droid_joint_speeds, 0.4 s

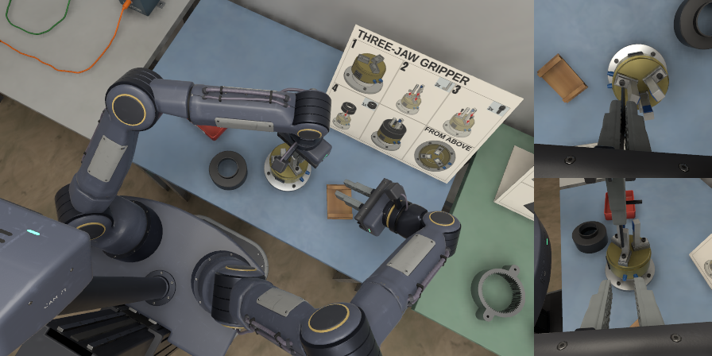R joints 66 11 32 99 28 84 60, 376 -310 1089, 17 80 -57, 98 -20 0, 24. L joints -35 57 37 59 -39 92 -127, 404 -182 1087, 0 0 -100, 27 96 0, 4. Torso joints 520. Base. Camera 120 -241 1915, 23 12 -96, 46 -89 0

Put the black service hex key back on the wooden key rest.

[0.03, 0.12, 0.05, 0.10, 0.37, 0.05, -0.11, 0.75, 0.05, -0.13, 0.03, -0.11, 0.19, 0.04, 0.73, 1.00, 0.001, 0.000, 0.000, 0.000]
